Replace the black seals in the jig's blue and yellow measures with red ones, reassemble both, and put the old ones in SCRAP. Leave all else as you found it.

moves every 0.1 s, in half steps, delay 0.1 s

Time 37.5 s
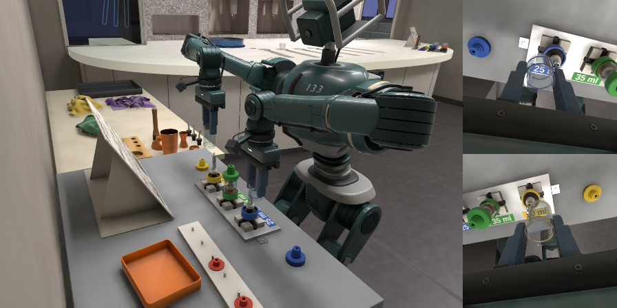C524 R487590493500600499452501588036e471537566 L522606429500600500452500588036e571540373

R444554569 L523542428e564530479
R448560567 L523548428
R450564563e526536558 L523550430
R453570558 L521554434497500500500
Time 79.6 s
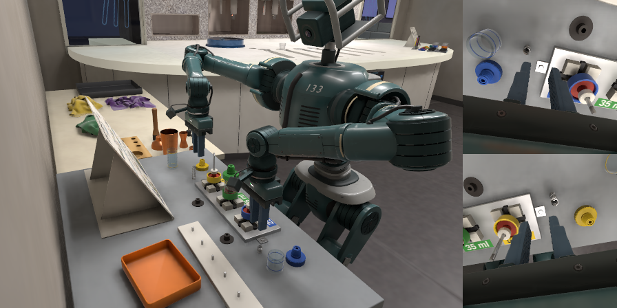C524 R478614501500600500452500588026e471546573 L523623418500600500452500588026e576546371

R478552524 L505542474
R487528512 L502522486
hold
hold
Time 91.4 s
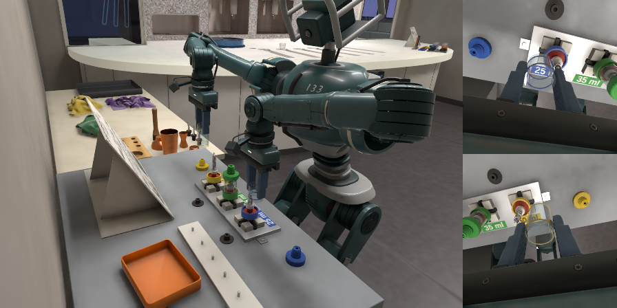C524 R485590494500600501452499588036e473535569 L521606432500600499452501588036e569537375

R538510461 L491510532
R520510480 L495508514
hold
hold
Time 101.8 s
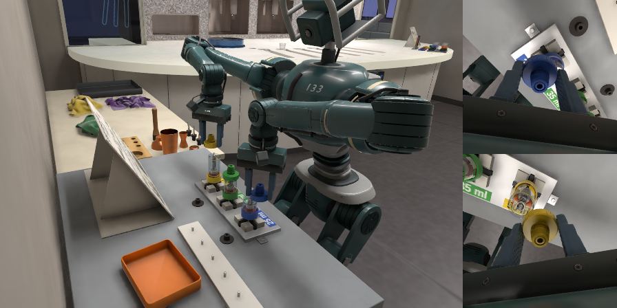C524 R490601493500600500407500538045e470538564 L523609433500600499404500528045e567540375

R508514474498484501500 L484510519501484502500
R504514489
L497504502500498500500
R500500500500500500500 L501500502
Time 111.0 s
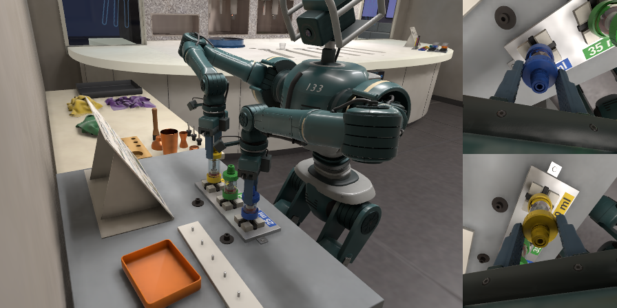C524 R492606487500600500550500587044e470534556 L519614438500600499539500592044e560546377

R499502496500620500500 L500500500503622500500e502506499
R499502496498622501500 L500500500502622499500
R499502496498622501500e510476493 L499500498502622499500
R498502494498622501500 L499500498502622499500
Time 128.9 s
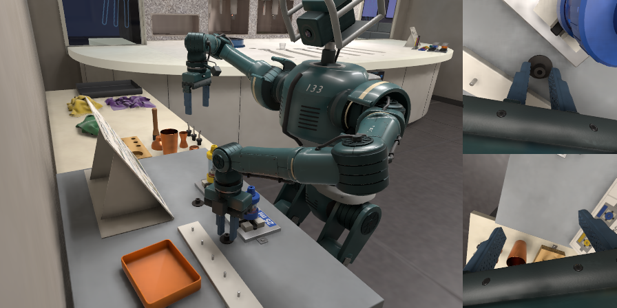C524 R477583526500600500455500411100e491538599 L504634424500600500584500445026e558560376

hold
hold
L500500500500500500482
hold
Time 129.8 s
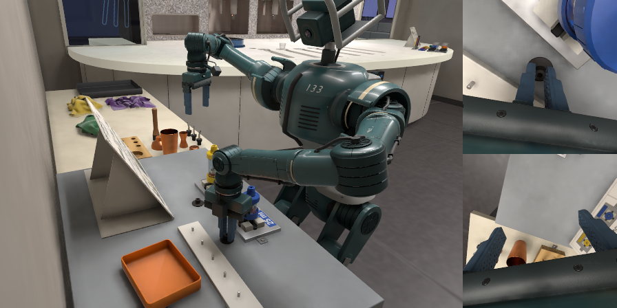C524 R477583526500600500455500411100e491538599 L504635424500600500584500445013e558561376

L489460488501500502504
L472456466
L454462445
L439472428
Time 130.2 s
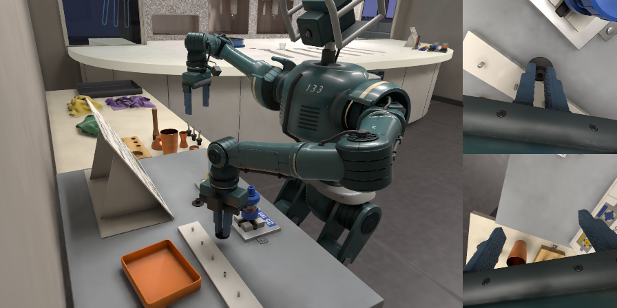C524 R477582526500600500455500411100e491538599 L499628419499600500584501445013e559558376

L433482420499500498500
L429490416
L429494416
L429498416
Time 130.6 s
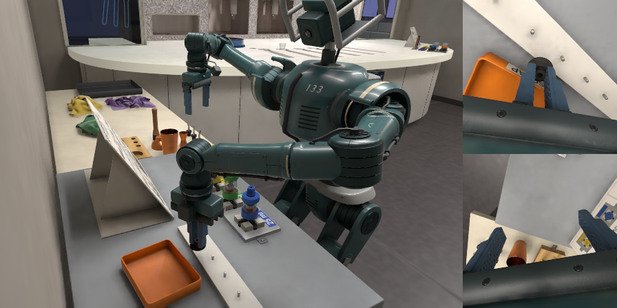C524 R477583526500600500455500411100e491538599 L485624402500600501584500445013e556558377

L432500419
L441502432
L457502450
L477502472
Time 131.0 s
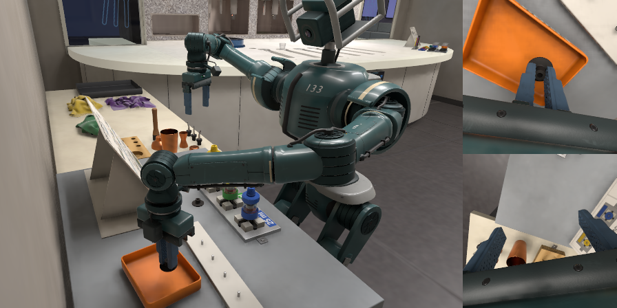C524 R477583526500600500455500411100e491538599 L472624386500600501584500445013e547560383

hold
hold
L500500500
L500502500
L508508504
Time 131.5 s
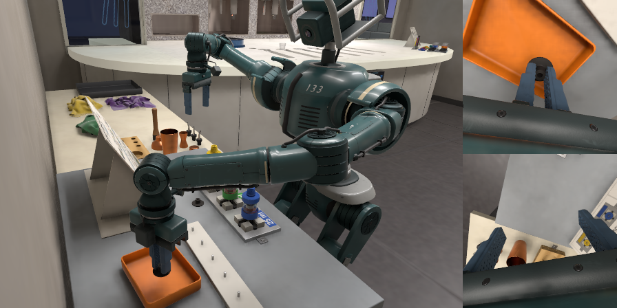C524 R477583526500600500455500411100e491538599 L470624384500600500584500445013e545561385

L516518508
L514532505e507506492
L507544502
L501542502
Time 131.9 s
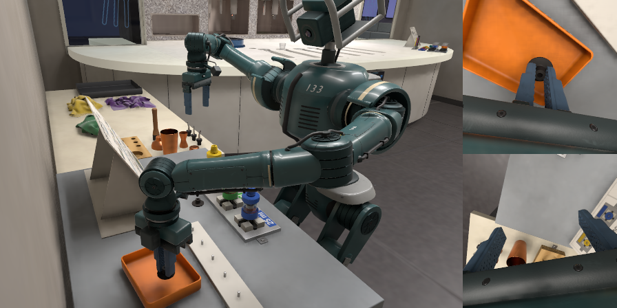C524 R477582526500600500455500411100e491538599 L472627385500600500584500445013e546562384

L500530500
L499514498
L500506500
hold
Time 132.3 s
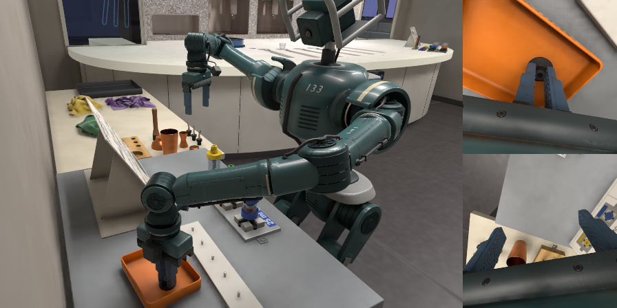C524 R477583526500600500455500411100e491537599 L472634385500600500584500445013e546565384

hold
L500500500
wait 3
L500500500500500500515
L500500500500500500512
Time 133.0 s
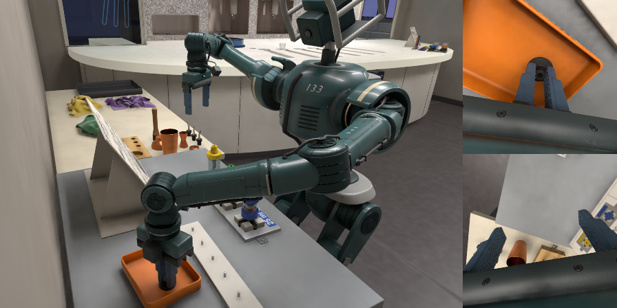C524 R477583526500600500455500411100e491538599 L472634385500600500584500445014e546565384

hold
hold
L500492500
L501474504
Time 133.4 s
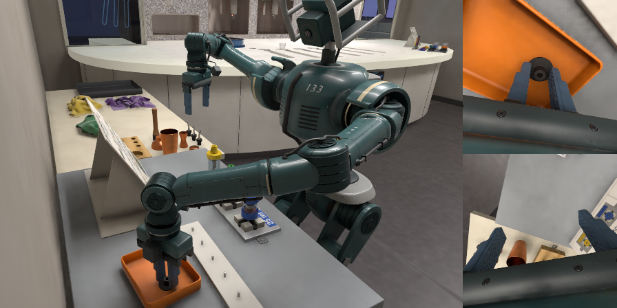C524 R477583526500600500455500411100e491538599 L472634385500600500584500445025e546565384

L500458517500498500500
L504456542500492500500
L506464568500486500500
L509476588500484500500
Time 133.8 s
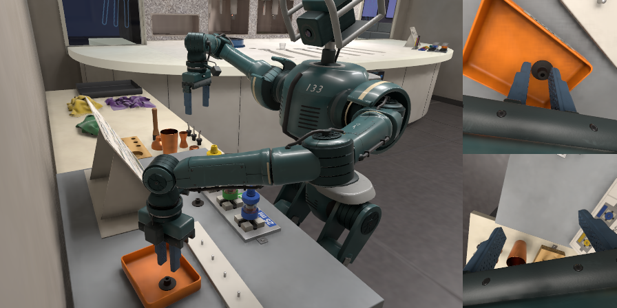C524 R477583526500600500455500411100e491537599 L473626391500600500586500448025e547561384

L510484600500482500500
L512494603500480500500
L511500604502480499500
L511504604502482499500
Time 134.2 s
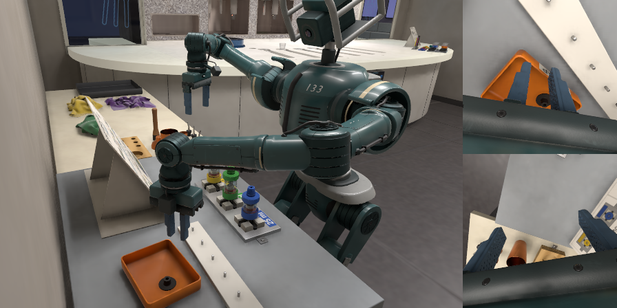C524 R477583526500600500455500411100e491537599 L475623412500600500592500461025e545558385

L511506604500482500500
L512508606500480500500e468494534
L512510606502480499500e468498537
L512512603503480500500e464502542
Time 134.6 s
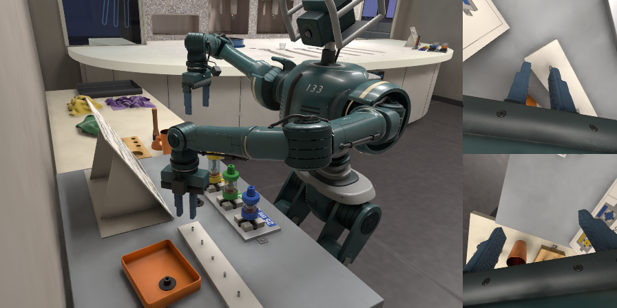C524 R477583526500600500455500411100e491538599 L477625434500600500597500474025e539557391

L512514603500480500500
L511514602500482500500
L511514594500482500500
L509512578501486502500
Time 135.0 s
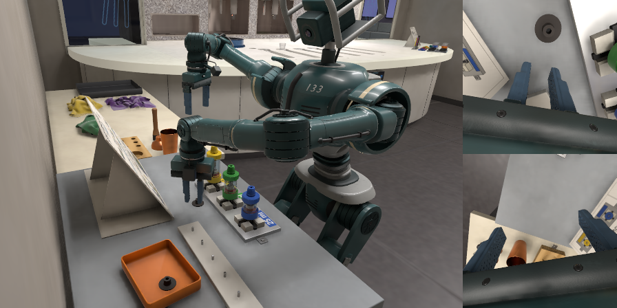C524 R477583526500600500455500411100e491537599 L480628456500600500599500488025e531558401

L505508554501490502500
L504504525
hold
hold
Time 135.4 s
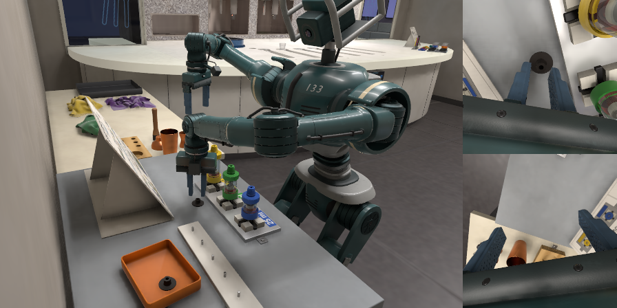C524 R477583526500600500455500411100e491537599 L481629466500600500600500494025e527559409

hold
L502514499
L503526498
L503528498
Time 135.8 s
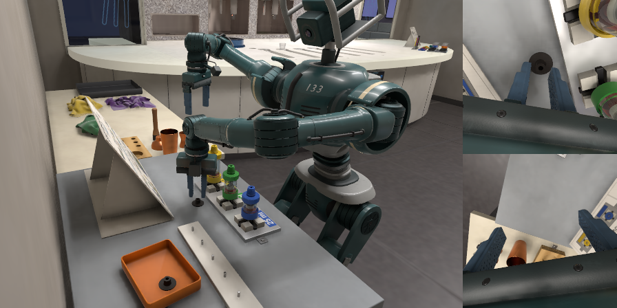C524 R477583526500600500455500411100e491537599 L481631465500600500600500494025e527560408

L500522500
L500514500
hold
hold
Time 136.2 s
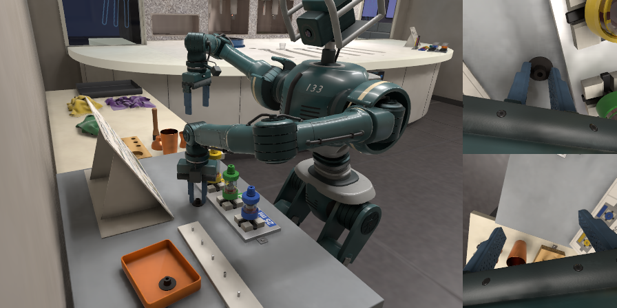C524 R477583526500600500455500411100e491538599 L481635465500600500600500494025e527562408

L500500500500500500483
hold
hold
hold
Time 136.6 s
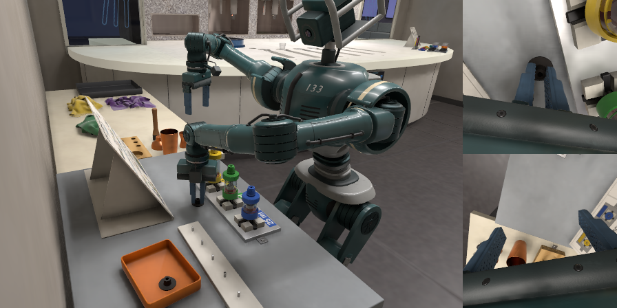C524 R477583526500600500455500411100e491538599 L481635465500600500600500494014e527562408

hold
L500500500500500500495
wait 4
L499482496
L496464488
L490460463
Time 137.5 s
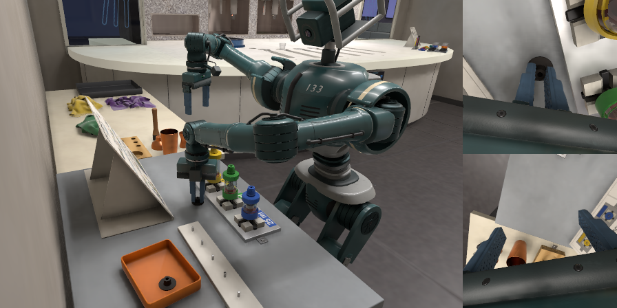C524 R477583526500600500455500411100e491538599 L481633465500600500600500494014e527562408

L484466435
L477474412
L475482404
L474488399499500498500
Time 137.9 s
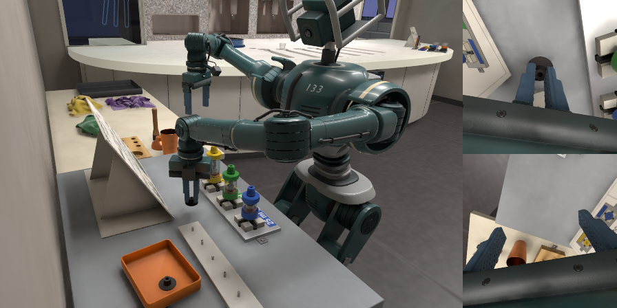C524 R477583526500600500455500411100e491538599 L478626450500600500600500494014e531558401

L473490398
L473494398
L474496399
L476498398
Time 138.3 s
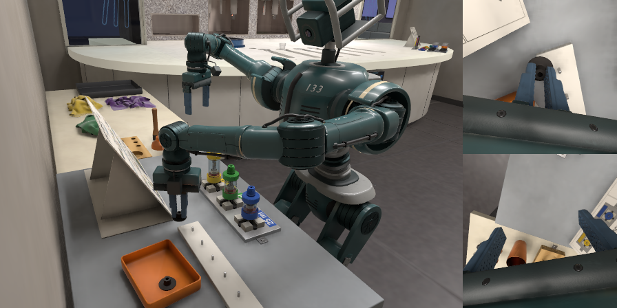C524 R477583526500600500455500411100e491538599 L472624428500600500600500494014e536558394

L474498399
L474500399
L474500402
L479502416
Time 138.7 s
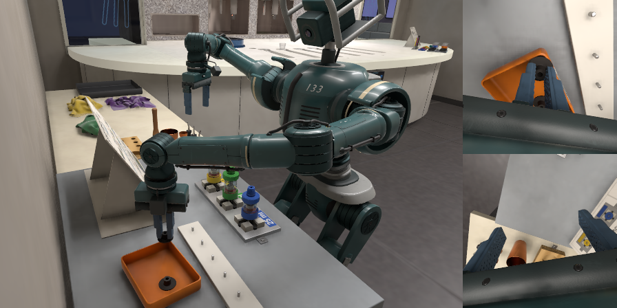C524 R477583526500600500455500411100e491538599 L467623407500600501600500494014e539559391

L486502441
L493500468
L497500490
hold
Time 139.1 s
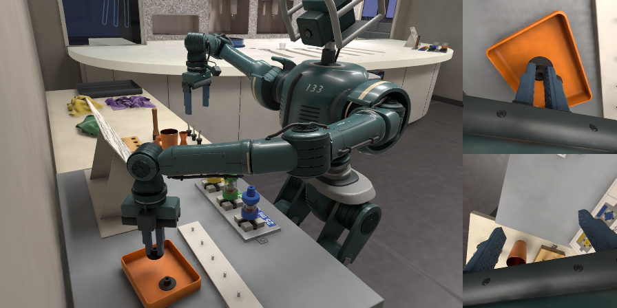C524 R477583526500600500455500411100e491538599 L464624396500600500600500494014e539561391

hold
L500526503
L500550503
L500554500
L499538498
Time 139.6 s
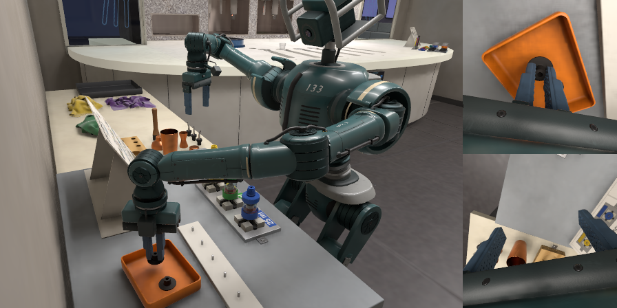C524 R477583526500600500455500411100e491538599 L464629396500600500600500494014e538563392

L500520500
hold
hold
L503504500500500500514
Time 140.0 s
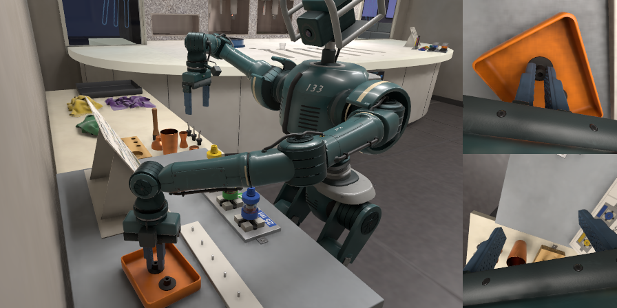C524 R477582526500600500455500411100e491537599 L464634396500600500600500494014e538566392

L503504500500500500512
hold
hold
L498494501
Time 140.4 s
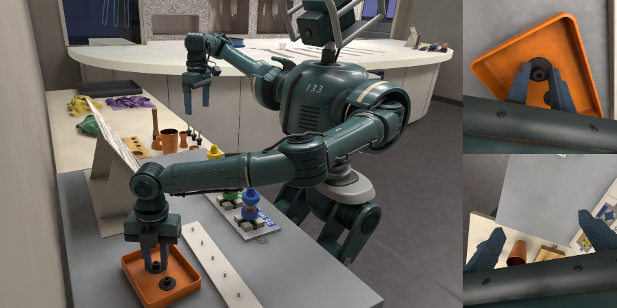C524 R477583526500600500455500411100e491538599 L464634396500600500600500494026e538566392

L498468501
L500436500500500500540
L508410504500500500540
L516398511500500500540e514442485
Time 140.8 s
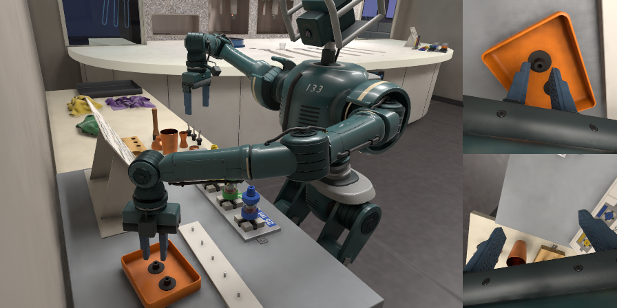C524 R477583526500600500455500411100e491537599 L464625396500600500600500494031e538563391

L521392514500498500540e515438486
L523392518502500499540e522440489
L527394520502500499540
L526398521499500498537
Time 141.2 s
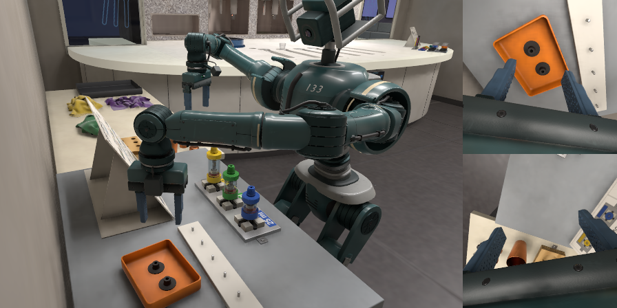C524 R477583526500600500455500411100e491538599 L469603400500600500600500494067e543550388

L523414518
L518438514
L512466509502500499500
hold
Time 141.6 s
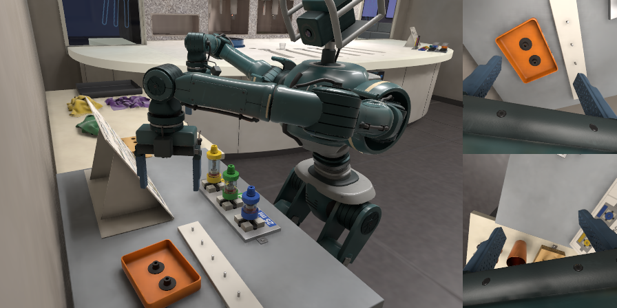C524 R477583526500600500455500411100e491537599 L474586403500600500600500494100e546541388

hold
hold
hold
hold
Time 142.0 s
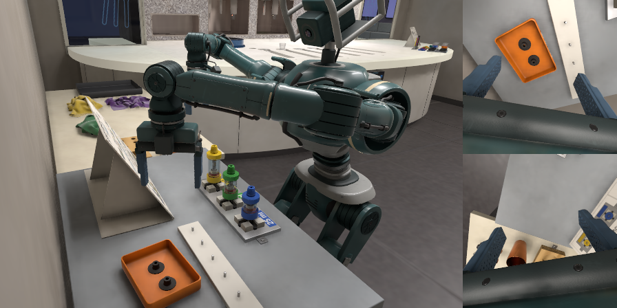C524 R477583526500600500455500411100e491537599 L474586403500600500600500494100e546541388

hold
hold
hold
hold
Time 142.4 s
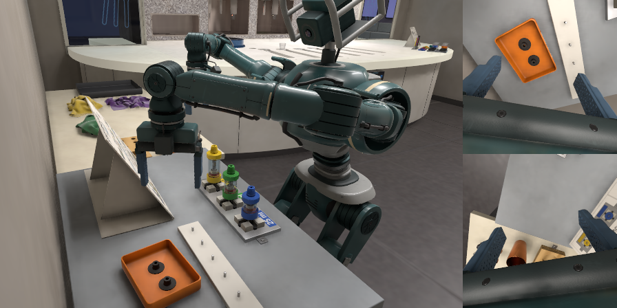C524 R477583526500600500455500411100e491537599 L474586403500600500600500494100e546541388

hold
hold
hold
hold
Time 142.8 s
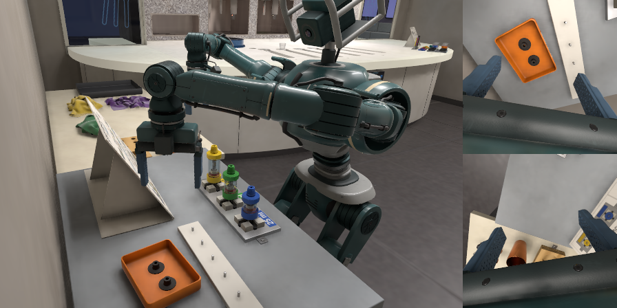C524 R477583526500600500455500411100e491537599 L474586403500600500600500494100e546541388

done
